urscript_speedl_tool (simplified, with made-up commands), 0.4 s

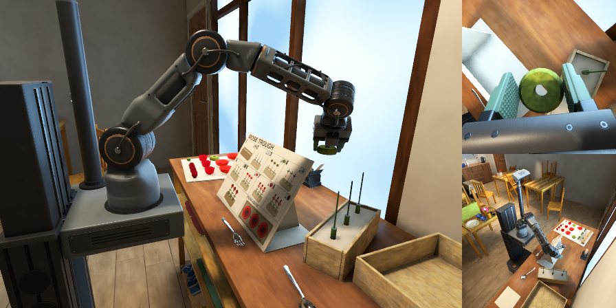R 293 204 790, 14 77 63, 98 0 -22, 57. Base. Camera 500, 0 28 96, 100 0 0

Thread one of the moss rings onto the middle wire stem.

speedl(in_tool([-0.191, 0.116, -0.080, 0.13, 0.00, -0.14]), a=5)
rq_move(128)
set_base([0.000, 0.000, 0.000])
